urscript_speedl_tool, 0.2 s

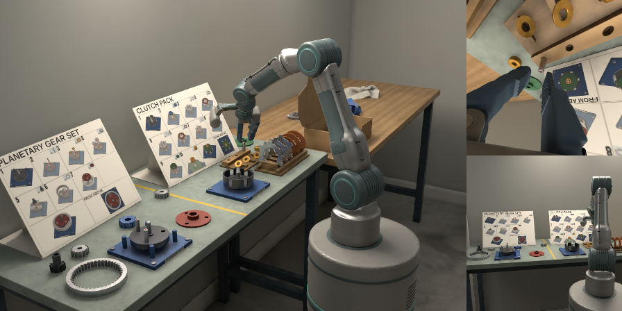R 16 760 2133, -8 88 48, -99 0 -17, 25. Base. Camera 838, -1 36 93, 100 2 0

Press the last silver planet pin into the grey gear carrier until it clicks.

speedl(in_tool([0.046, -0.005, 0.082, 0.00, 0.00, 0.00]), a=5)
rq_move(183)
set_base([0.000, 0.000, 0.00])
